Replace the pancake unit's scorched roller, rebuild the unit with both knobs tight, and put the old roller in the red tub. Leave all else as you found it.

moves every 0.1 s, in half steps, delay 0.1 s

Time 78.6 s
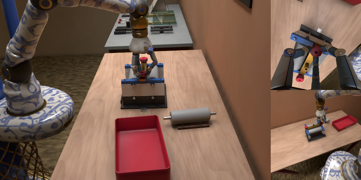C526 R497618527500600500400500495025t500479645i519511646m483510645e423535501

R499502497500436500500e510520459
R499502497500466500500
R501502496500488500500e505512477
hold
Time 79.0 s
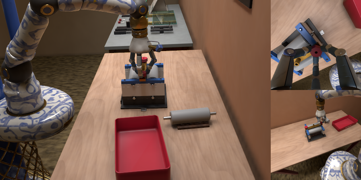C526 R497618527500600500406500466025t500479645i519511646m483510645e424538495

hold
R499502497500496500500t500523488i470481479m531485480
R501502496500494500500t500508497i489492495m512495495e504508486
Rt500499500i500500501m500500501e505512482
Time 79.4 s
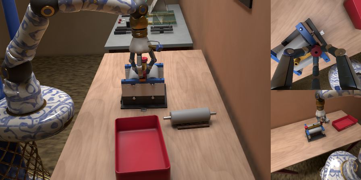C526 R497618527500600500407500464026t500479645i519511646m483510645e425539494

R499504497500502500500t500499500i501500500m499501500e505512484
R499504497500520500500t500499500i501501500e504508491
R501504498500544500500t500499499i502501499m499501499
R501504498500576500500t500497500i503502500m498502500
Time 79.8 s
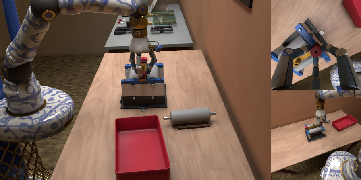C526 R497618527500600500403500478031t500476645i521512646m480511645e425540492

R499502497500600500500t500497500i503502500m498502500
R499500497500610500500
R500498500500614500500m497502500
R500498500500614500500
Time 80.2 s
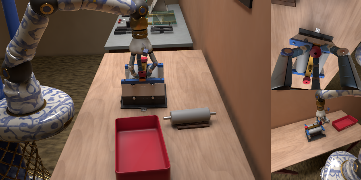C526 R497619527500600500414500552037t500473645i524514646m478513646e424537498

R500498500501614498500
R500500500501614498500t500499501i501500501m498501501
R499500502500614500500t500498501
R500500500500612500500
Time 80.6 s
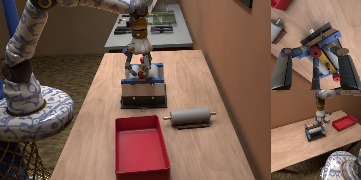C526 R497618527500600500480500598040t500472646i525514647m476514646e422534504

R500500500500612500500
R500498500500614500500m499500500
R500498500500614500500t500499500
R500500500501614498500
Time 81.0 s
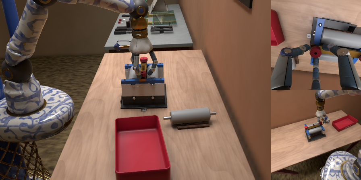C526 R497618527500600500550500587041t500472646i525514647m475514646e422533508

R500500500501614498500
R500500500501614498500
R498500499500614500500
R498500499502612501500
